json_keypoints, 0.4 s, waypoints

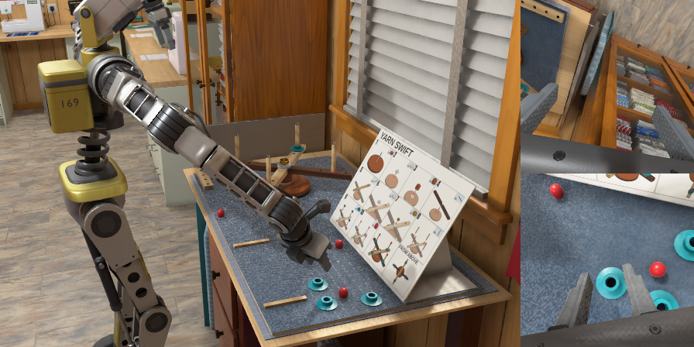R 365 -634 75, 53 22 -82, 38 -92 0, 36. L 324 339 437, 26 0 -97, 0 100 0, 110. Base. Camera -227 -1614 778, 38 84 -39, 90 -43 -2
{"right": {"points": [300.8, -660.6, 172.8, 353.9, -608.1, 74.8, 375.3, -660.1, 74.6]}, "left": {"points": [293.6, 339.5, 553.1, 324.4, 404.5, 437.1, 324.5, 274.5, 437.2]}, "base": [0.0, 0.0, 0.000]}

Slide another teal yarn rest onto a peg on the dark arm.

{"right": {"points": [301.5, -658.3, 127.9, 354.5, -606.0, 29.7, 375.9, -658.0, 29.6]}, "left": {"points": [293.1, 339.7, 553.2, 324.0, 404.7, 437.2, 324.1, 274.7, 437.3]}, "base": [-0.1, 0.0, 0.000]}
